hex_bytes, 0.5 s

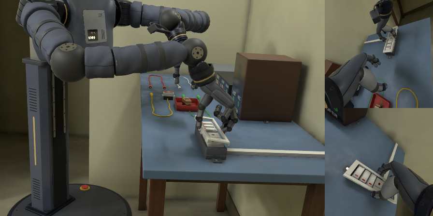R 164 333 960, -14 99 -1, 99 14 7, 54, tips 15 9 124, 24 77 125, 6 78 125, -10 43 56, -22 42 51. L 95 259 1176, 0 100 0, -71 0 70, 62, tips 15 -8 124, 23 -85 125, 7 -85 126, -10 -40 66, -22 -39 60. Base. Camera 391, 2 29 96, 100 -6 0

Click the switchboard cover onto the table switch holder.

8018108117F57FE80D9798107FF7F4800800800800800800800800800800800800800800800800800800599800800800800800800800800800800800800800800800800800800
